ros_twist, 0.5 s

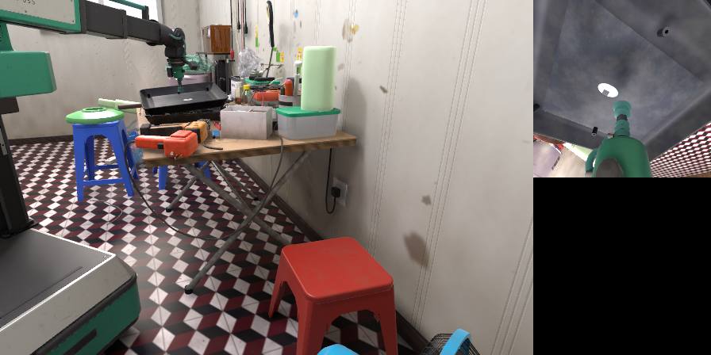R 76 741 618, -4 14 -99, 0 -99 -14, 40. Camera 938 -361 772, -39 85 -35, 91 41 0

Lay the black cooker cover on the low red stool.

twist: {linear: {x: -0.005, y: 0.014, z: -0.071}, angular: {x: 0.02, y: 0.01, z: 0.00}}
gripper: {position: 0.000}
